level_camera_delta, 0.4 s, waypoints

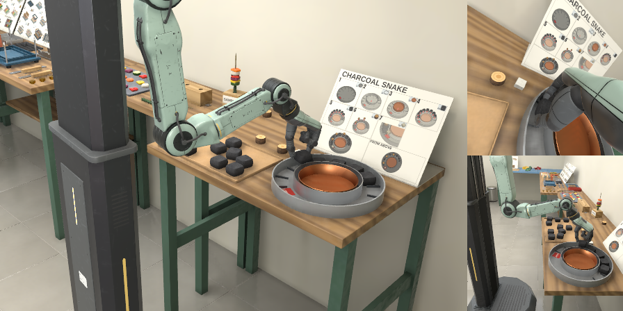R 240 768 1660, 1 100 0, 87 -1 49, 26, tips 20 25 149, 20 87 150, 8 54 76, -13 51 68. Base. Camera 836, 1 43 90, 100 -3 0

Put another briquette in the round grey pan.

R499527499499501501485t501513498i501489498m500500500r500499501 B500500500
